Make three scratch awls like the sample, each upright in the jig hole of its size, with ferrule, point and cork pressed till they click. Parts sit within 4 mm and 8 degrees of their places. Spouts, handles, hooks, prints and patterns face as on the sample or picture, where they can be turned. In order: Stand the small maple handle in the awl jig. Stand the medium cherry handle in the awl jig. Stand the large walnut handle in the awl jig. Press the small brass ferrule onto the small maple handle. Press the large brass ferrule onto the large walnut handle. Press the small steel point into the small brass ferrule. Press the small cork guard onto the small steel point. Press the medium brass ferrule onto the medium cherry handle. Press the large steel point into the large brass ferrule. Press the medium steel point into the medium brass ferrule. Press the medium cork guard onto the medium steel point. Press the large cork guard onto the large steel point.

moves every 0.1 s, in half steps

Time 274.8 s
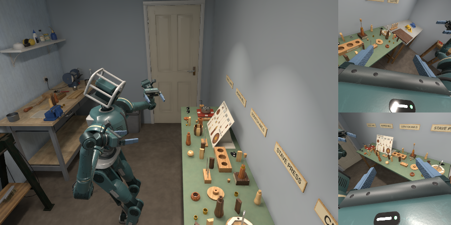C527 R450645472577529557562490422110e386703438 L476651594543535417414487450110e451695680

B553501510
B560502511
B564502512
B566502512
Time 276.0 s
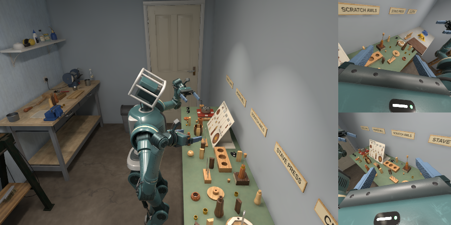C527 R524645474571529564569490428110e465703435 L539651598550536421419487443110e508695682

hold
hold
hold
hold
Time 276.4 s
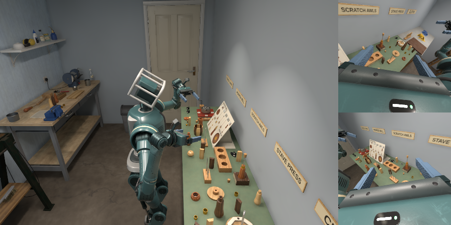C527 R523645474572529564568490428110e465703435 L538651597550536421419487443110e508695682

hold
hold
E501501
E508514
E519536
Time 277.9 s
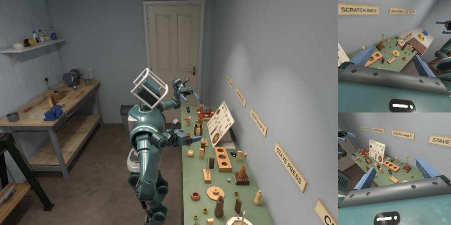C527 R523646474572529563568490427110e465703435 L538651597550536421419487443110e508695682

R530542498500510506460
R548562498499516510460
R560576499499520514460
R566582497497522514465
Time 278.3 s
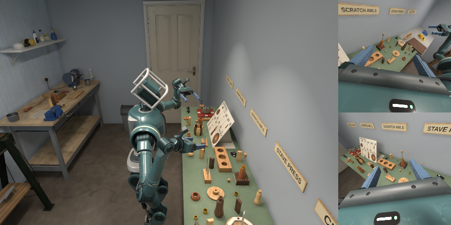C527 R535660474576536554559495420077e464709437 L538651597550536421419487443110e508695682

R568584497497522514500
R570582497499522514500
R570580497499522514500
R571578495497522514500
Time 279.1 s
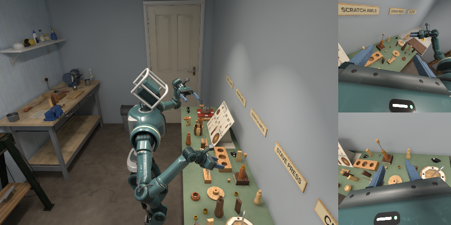C527 R566694473580553527531502405055e463709437 L538651597550536421419487443110e508695682

R579570496499522514500e545476493
R579570496497522514500e565504511
R579568496497522514500e576528528
R583566496499522514500
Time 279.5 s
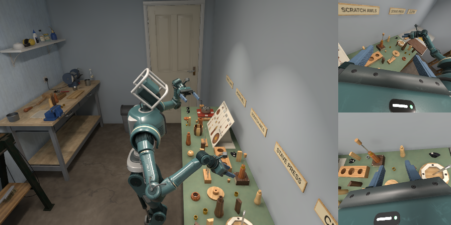C527 R583709472577562513515503401055e476708439 L538651597550536421419487443110e509695682

R584566499499522514500
R582564498497522514500
R582562498497522514500
R584558499499524514500
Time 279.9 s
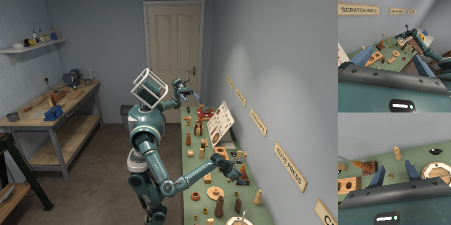C527 R602723471572570500498502400055e493715450 L538651597550536421419487443110e509695682

R586558499499524514500
R584556499499522514500
R580552498499520512500
R564542497497516510500
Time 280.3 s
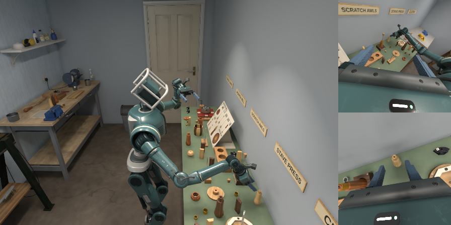C527 R619735471564576489483500401055e511714464 L539651597550536421419487443110e509695682

R544532497497512508500
R522518498500508504500
hold
hold
R500498498
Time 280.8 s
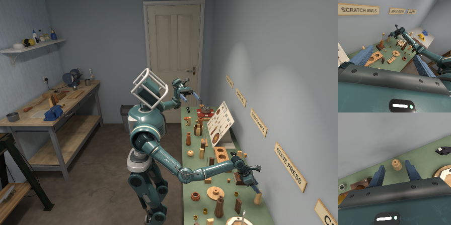C527 R623738470561578486479499402055e516711470 L538651597550536421419487443110e509695682

R502502498
R508516495500500498500
R517534493
R519546493500502498500
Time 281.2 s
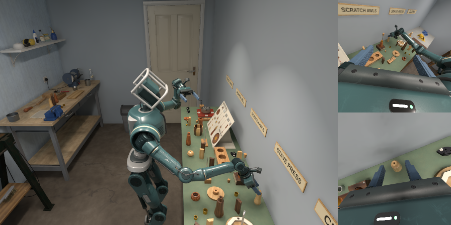C527 R625742469562577486479499402055e517711472 L538651597550536421419487443110e509695682

R518546495e509496513
R514544497e510490507
R512538495
R510534497
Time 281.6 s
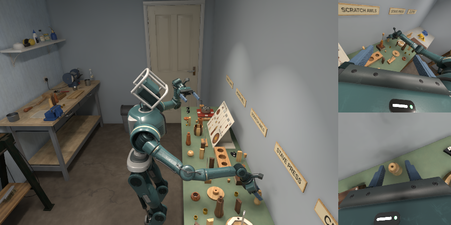C527 R629751468562577485478499403055e519710474 L538651597550536421419487443110e509695682

R508526499
R504514500
hold
R500500500
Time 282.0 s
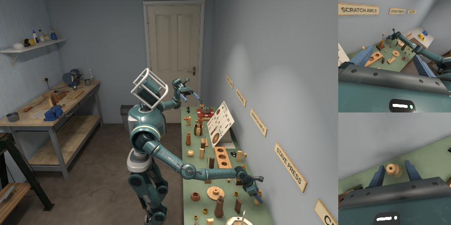C527 R630755468562577485478499402055e520710476 L538651597550536421419487443110e509695682

R500500500500500500460
R500500500500500500460
R500500500500500500460
R500500500500500500460
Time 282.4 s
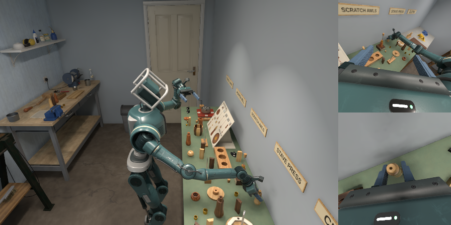C527 R630755468562577485478499402031e520710476 L538651597550536421419487443110e509695682

hold
hold
hold
hold
R500476500500498500500
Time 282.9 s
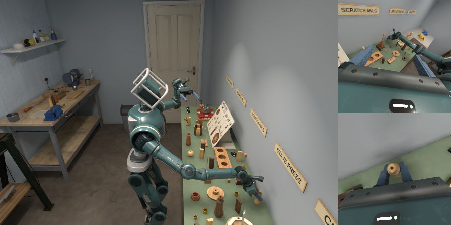C527 R630755468562577485478499402029e520710476 L538651597550536421419487443110e509695682

R496450504500494500500
R481434517500486500500
R463436535502480500500
R444444552500476500500
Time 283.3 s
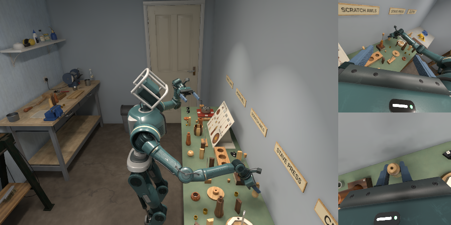C527 R624741473564577492489499401029e517710469 L538651597550536421419487443110e509695682

R431454567500474500500
R428468579500472502500
R429476585502472502500
R433484591502472502500
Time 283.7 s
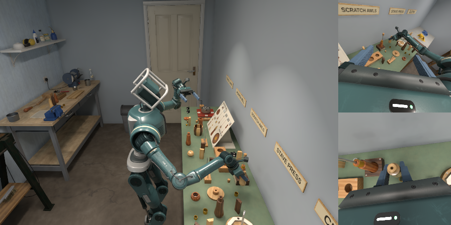C527 R609734491563577505509499400029e508713461 L538651597550536421419487443110e509695682

R437488593500472502500
R442494602500472500500
R450498604502472500500
R459502609502472502500
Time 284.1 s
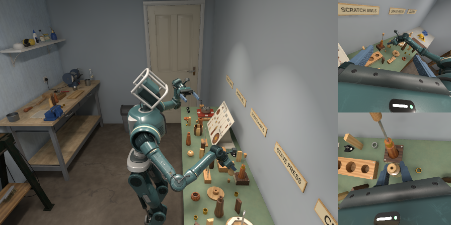C527 R598734509561577516527499404029e505716461 L538651597550536421419487443110e509695682

R469504612500472502500
R479508613500472500500
R491512610500474500500
R506516609502474500500e533512565
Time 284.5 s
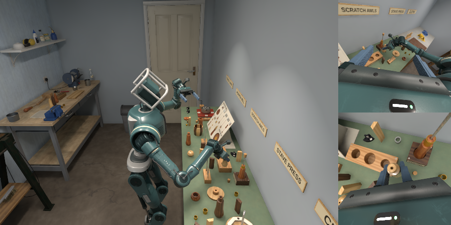C527 R594736537555578529548499412029e511719470 L538651597550536421419487443110e509695682

R516520602502474500500
R518524578500478500500
R518526550500486500500
R510516523500492500500
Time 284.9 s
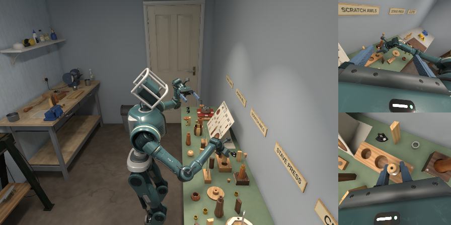C527 R598741552550578537560499420029e517720482 L539651597550536421419487443110e508695682

R504504506
hold
hold
R502512496500500498500
R502524494498500496500
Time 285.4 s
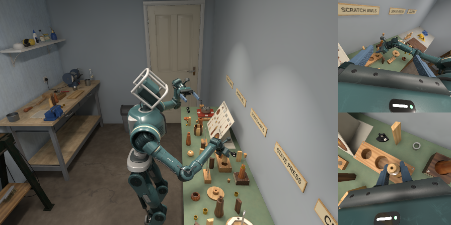C527 R598741552550578537561499421029e517720482 L538651597550536421419487443110e508695682

R502522494
R500512498
R500518500
R500528500
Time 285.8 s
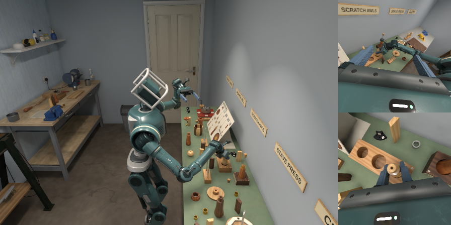C527 R598746551551578537561497421029e516721482 L538651597550536421419487443110e508695682

R500532500
R500530500
R498524500
R498516500500502500527
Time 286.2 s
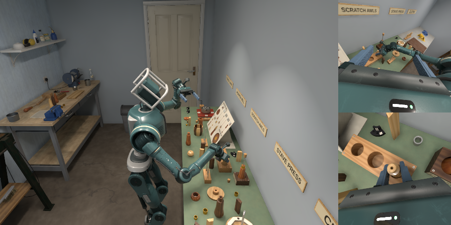C527 R598753551551578537561497421029e514724482 L538651597550536421419487443110e508695682

R500508500
hold
hold
hold
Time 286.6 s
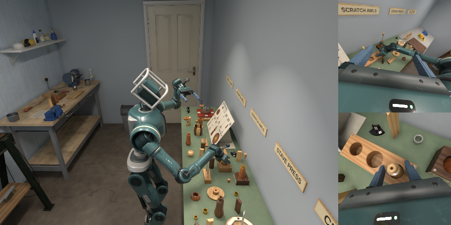C527 R598754551551578536560497420056e514724483 L538651597550536421419487443110e508695682

hold
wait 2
R489482491
R477464482500498500505
R472454478498498502500
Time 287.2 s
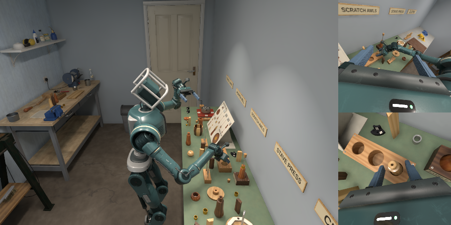C527 R596750549551578537561497421057e513723480 L539651597550536421419487443110e508695682

R465450481496496506500
R454438494493492511500
R441430509489488517500
R436428529488486519500
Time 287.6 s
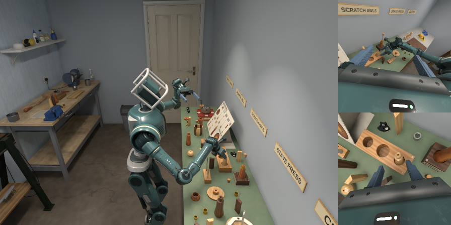C527 R587739547545582535564498423061e515718476 L538651597550536421419487443110e508695682

R434434549490484519500
R435444563491484517500
R434450571493484513500
R436458577495484512500e531484565
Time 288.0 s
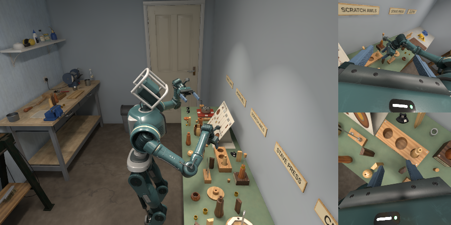C527 R573726558531589533572501431061e523711484 L539651597550536421419487443110e508695682

R440468580497486510500
R441476586499486508500
R441484588502486506500
R443490590504486502500
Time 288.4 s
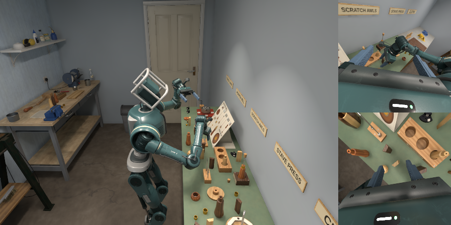C527 R558719579520592535580505440061e528709499 L538651597550536421419487443110e509695682

R443498592506486500500
R445506592506486498500
R447514592508486495500e491514562
R451522590511486493500e486520557
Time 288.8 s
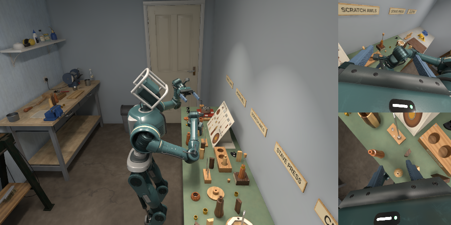C527 R547720598518590540586506449061e528710513 L538651597550536421419487443110e509695682

R451528590511486491500e484520553
R455536587511488487500e482520545
R460540579513488485500e479524536
R471540560511488487500
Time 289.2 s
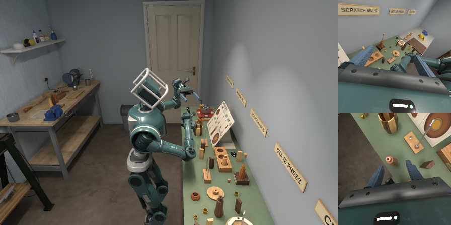C527 R538727615521585548590503457061e524714523 L538651597550536421419487443110e509695682

R483536539509492491500
R493520517504496494500
R498506506502498498500
hold
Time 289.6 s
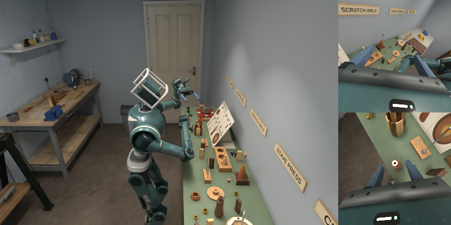C527 R534733623523581553592499462061e522717524 L538651597550536421419487443110e508695682

hold
R504516502
R506532506
R507544509502502498500
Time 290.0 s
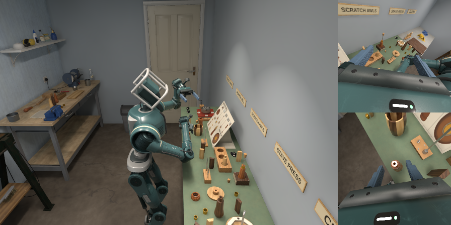C527 R535736623523581554592499462061e521718524 L538651597550536421419487443110e508695682

R507548511
R505548510
R505544510
R503538510
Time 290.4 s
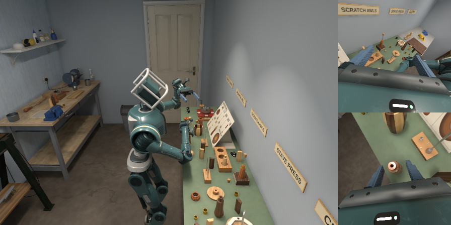C527 R537747626524581554592499461061e519722524 L538651597550536421419487443110e508695682

R501532508
R503526508
R504522506
R502512504
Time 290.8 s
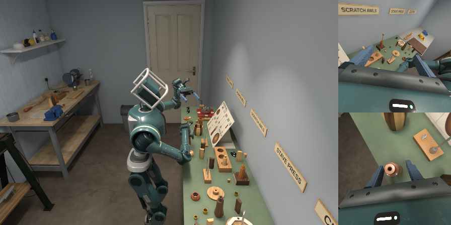C527 R537752627524581554592499461061e517723525 L538651597550536421419487443110e508695682

R500504500
hold
R500500500500500500460
R500500500500500500460
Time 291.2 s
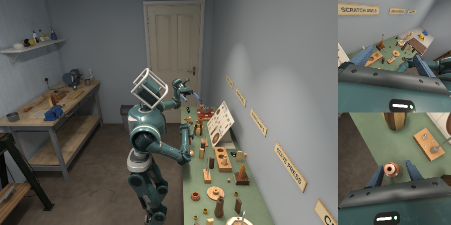C527 R537753628524581554592499461056e517724525 L538651597550536421419487443110e508695682

R500500500500500500460
R500500500500500500460
R500500500500500500463
hold
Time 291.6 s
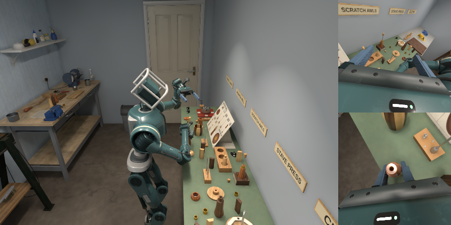C527 R537753628524581554592499461034e517724525 L538651597550536421419487443110e508695682

hold
hold
R502476500500502500500
R504448496500504500500
R517422491500510502500
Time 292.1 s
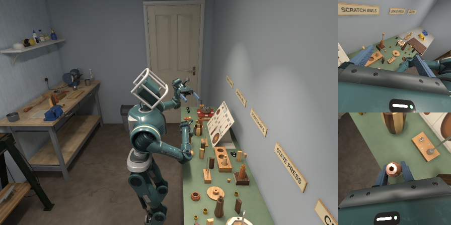C527 R538746627525581554591499459034e518722525 L538651597550536421419487443110e508695682

R531410482500514502500
R548412474500516500500e524464502
R565420465498518500500e522466496
R578436456498518500500
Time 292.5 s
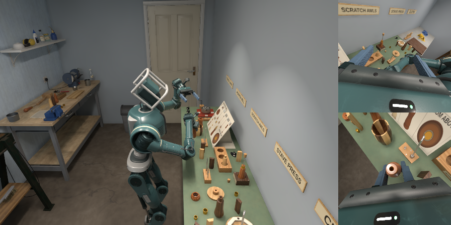C527 R550727621531581550585499448034e523714526 L538651597550536421419487443110e509695682

R586452453500518500500
R592470449500518500500
R594484447500518500500
R599500446500518498500
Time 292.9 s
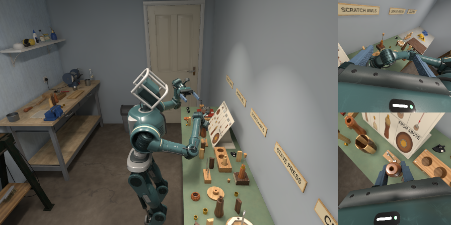C527 R570721609537581545577500437034e528708520 L538651597550536421419487443110e509695682

R597514445500518498500
R592530447500518500500
R590542449500520500500
R582554452500518500500
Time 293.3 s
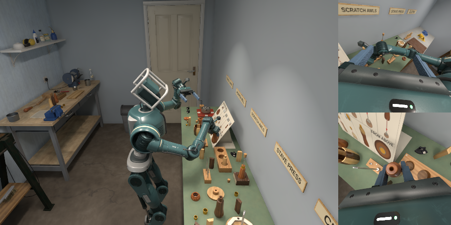C527 R590728598543581540568500427034e529707515 L538651597550536421419487443110e509695682

R572562457498518500500
R553560468498514500500
R531548482500510498500
R515528491500506498500
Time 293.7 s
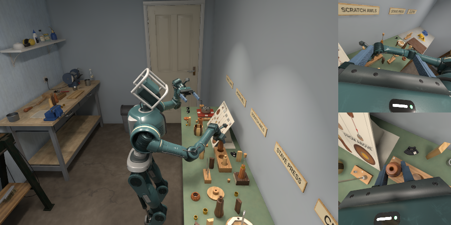C527 R600740592547581535561499421034e528709515 L539651597550536421419487443110e509695682

hold
hold
R498500502
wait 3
R498498502
